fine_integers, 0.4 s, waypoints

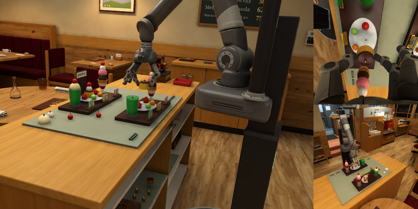R 502 -41 156, -1 0 -100, 98 18 -1, 46, tips 0 -36 176, 30 95 176, 0 33 178, -30 94 177. Base. Camera -162 1117 444, 43 -86 -29, -88 -47 7
50221,-4111,15635,-20080,-24089,92,4569,0,-3626,17566,3034,9464,17615,0,3273,17799,-3034,9434,17669,0,0,0

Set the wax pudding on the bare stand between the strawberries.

50173,-4165,11176,-20088,-24113,21,3076,0,-2498,17311,3034,9552,17589,0,1425,17305,-3034,9426,17675,-2,0,0
